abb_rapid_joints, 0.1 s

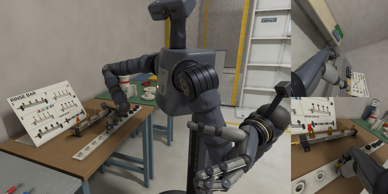R joints 78 39 -126 130 -141 106 19, 380 -251 33, 40 1 -92, 4 -100 0, 1, tips 15 33 124, 16 56 126, 7 43 71, -10 40 64, -21 39 57. L joints -16 10 104 143 88 -85 84, 221 495 362, 95 -30 5, -29 -90 33, 96, tips 15 12 123, 21 -106 124, 4 -106 125, -13 -107 122, -28 -104 102. Torso joints 734. Base. Camera 385 766 575, -22 -92 -33, -97 25 -3
T_ROB_R: MoveAbsJ [78.2,39.4,-126.3,129.7,-140.6,106.2,18.9], vmax, fine, tool0;
T_ROB_R: g_MoveTo 1.3;
T_ROB_R: Set_thumb [15.1,33.4,124.2];
T_ROB_R: Set_index [16.2,56.3,125.7];
T_ROB_R: Set_middle [6.7,43.2,71.5];
T_ROB_R: Set_ring [-9.6,39.8,63.5];
T_ROB_R: Set_little [-21.0,39.3,57.1];
T_ROB_L: MoveAbsJ [-15.9,9.6,103.6,142.9,87.9,-84.8,84.4], vmax, fine, tool0;
T_ROB_L: g_MoveTo 96.0;
T_ROB_L: Set_thumb [15.0,12.0,123.1];
T_ROB_L: Set_index [21.1,-105.6,124.2];
T_ROB_L: Set_middle [4.0,-106.2,125.3];
T_ROB_L: Set_ring [-12.6,-106.9,121.5];
T_ROB_L: Set_little [-28.2,-104.4,102.2];
Set_torso [734.1];
Set_base [0.0,0.0,0.0];

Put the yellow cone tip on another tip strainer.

T_ROB_R: MoveAbsJ [79.0,39.9,-125.8,130.9,-139.9,106.9,18.7], vmax, fine, tool0;
T_ROB_R: g_MoveTo 0.0;
T_ROB_R: Set_thumb [16.2,45.6,120.7];
T_ROB_R: Set_index [18.0,44.0,121.2];
T_ROB_R: Set_middle [6.7,43.2,68.5];
T_ROB_R: Set_ring [-9.6,39.8,60.5];
T_ROB_R: Set_little [-20.0,39.3,55.1];
